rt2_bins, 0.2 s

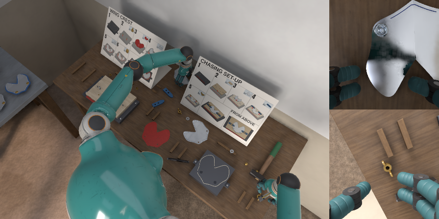R 479 -349 109, 0 0 -100, 11 99 0, 34, tips 0 -26 145, 12 25 146, -12 25 146. L 613 372 18, 1 0 -100, 97 24 1, 56, tips 0 37 134, 12 -36 135, -12 -36 136. Base. Camera 32 -259 1266, 26 39 -88, 80 -60 -2

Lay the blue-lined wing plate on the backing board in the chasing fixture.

0 128 128 128 128 128 128 186 128 128 128 128 128 128 128 128 128 128 128 126 128 128 128 142 128 128 128 128 128 128 128 128 128 128 128 128
